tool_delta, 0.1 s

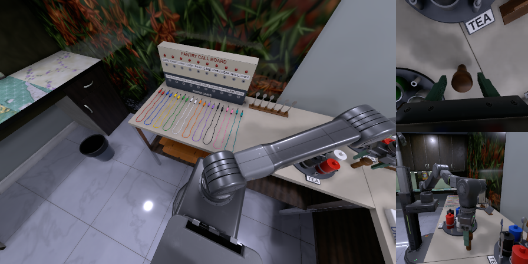R 841 634 254, 0 100 0, 72 0 -69, 64. Base. Camera 699, 0 82 57, 100 0 0

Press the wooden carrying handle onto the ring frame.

R500500501 B500500500
